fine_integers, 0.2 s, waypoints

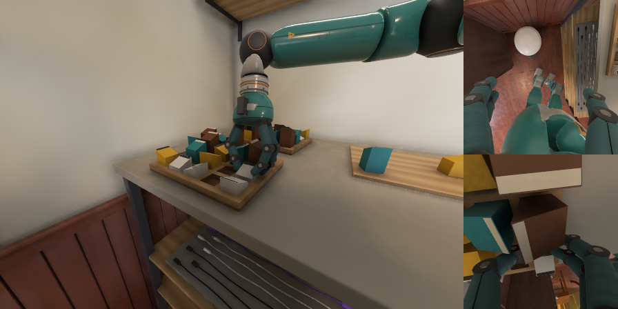R 439 -203 842, -21 18 -96, -89 -44 11, 34, tips 0 -26 146, 12 28 147, -12 23 146. L 299 165 1066, 1 0 -100, 32 -95 0, 126, tips 0 75 145, 12 -74 147, -12 -74 147. Base. Head -26 20. Camera 183 -41 978, 85 -41 -34, -44 -90 0
43888,-20276,84226,-25967,16356,4383,3440,0,-2591,14562,1152,2808,14686,-1152,2311,14624,29914,16492,106599,-30988,-5093,-168,12610,0,7514,14545,1152,-7404,14655,-1151,-7405,14655,0,0,0,-4512,3483

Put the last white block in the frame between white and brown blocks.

43880,-20288,84189,-25963,16352,4379,4474,0,-3191,14562,1151,3308,14686,-1151,3110,14624,29888,16463,106593,-30987,-5095,-170,12610,0,7515,14544,1151,-7404,14655,-1152,-7404,14655,3,3,1,-4512,3481
